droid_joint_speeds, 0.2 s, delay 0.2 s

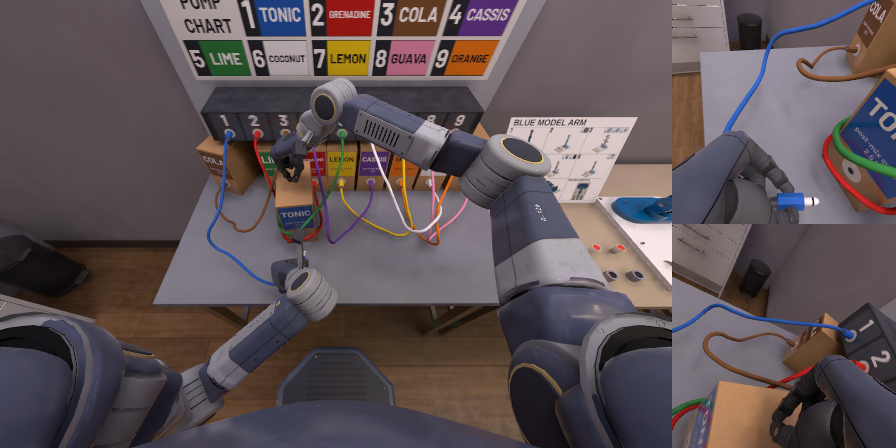R joints 6 87 -81 64 92 -61 -14, 546 115 1028, 0 0 -100, 34 94 0, 0, tips 15 40 123, 17 52 125, 6 44 68, -10 41 60, -21 41 54. L joints 75 8 -128 117 -37 -107 146, 380 101 878, 62 -25 -74, -5 -96 27, 5, tips 11 -31 124, 16 -56 126, 6 -45 62, -10 -43 55, -22 -42 51. Torso joints 599. Base. Head 0 55. Camera 106 0 1449, 57 0 -82, 0 -100 0

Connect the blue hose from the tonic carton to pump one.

[0.00, 0.00, 0.00, 0.00, 0.00, 0.00, 0.00, 1.00, 0.000, 0.000, 0.000, 0.000, 0.000, 0.000, 0.000, 0.000, 0.000, 0.000, 0.000, 0.000, 0.000, 0.000, 0.000, 0.12, -0.17, 0.11, -0.22, -0.13, 0.21, -0.04, 1.00, 0.000, 0.000, 0.000, 0.000, 0.000, 0.000, 0.000, 0.000, 0.000, 0.000, 0.000, 0.000, 0.000, 0.000, 0.000, 0.000, 0.000, 0.000, 0.00, 0.00, 0.00]
